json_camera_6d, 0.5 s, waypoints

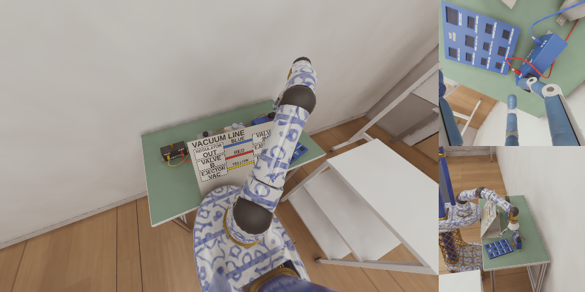R 353 -194 831, 1 58 81, -39 -74 54, 89, tips 0 -115 125, 19 10 147, -18 11 147. Base. Head -22 54. Camera 717, 0 -59 -81
{"arm": {"position": [0.353, -0.194, 0.831], "rotation": [-0.920, 0.326, -0.218, -0.392, -0.744, 0.540], "gripper": 0.089, "thumb": [0.000, -0.115, 0.125], "index": [0.019, 0.010, 0.147], "middle": [-0.018, 0.011, 0.147]}, "base": [0.000, 0.000, 0.000], "head": [-0.384, 0.941]}

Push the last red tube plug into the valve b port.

{"arm": {"position": [0.337, -0.203, 0.741], "rotation": [-0.920, 0.326, -0.218, -0.392, -0.745, 0.540], "gripper": 0.122, "thumb": [0.000, -0.072, 0.146], "index": [0.062, 0.035, 0.146], "middle": [-0.062, 0.036, 0.146]}, "base": [0.000, 0.000, 0.000], "head": [-0.383, 0.940]}
